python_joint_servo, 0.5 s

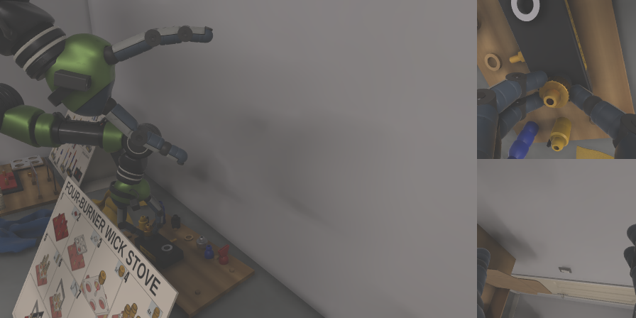R joints 5 13 127 0 -104 0, 651 -273 471, 97 -8 -24, 24 -2 97, 126, tips 0 -75 146, 12 74 147, -12 74 147. L joints -13 19 66 9 -108 22, 552 103 61, 25 3 -97, -96 -12 -25, 20, tips 0 20 145, 12 -17 146, -12 -18 146. Torso joints 826. Base. Camera 632 -698 562, 17 91 -37, 98 -19 0
right.servo_j([0.089, 0.233, 2.225, -0.002, -1.822, -0.005])
right.gripper.move(0.126)
right.move_thumb(0.000, -0.075, 0.146)
right.move_index(0.012, 0.074, 0.147)
right.move_middle(-0.012, 0.074, 0.147)
left.servo_j([-0.234, 0.329, 1.148, 0.165, -1.888, 0.379])
left.gripper.move(0.020)
left.move_thumb(0.000, 0.020, 0.145)
left.move_index(0.012, -0.017, 0.146)
left.move_middle(-0.012, -0.018, 0.146)
torso.move(0.826)
base.move(0.000, 0.000, 0.000)

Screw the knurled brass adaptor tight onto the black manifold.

right.servo_j([0.089, 0.233, 2.224, -0.002, -1.822, -0.005])
left.servo_j([-0.259, 0.324, 1.155, -0.356, -1.761, -0.911])
left.gripper.move(0.005)
left.move_thumb(0.000, 0.009, 0.141)
left.move_index(0.012, -0.009, 0.143)
left.move_middle(-0.012, -0.010, 0.144)
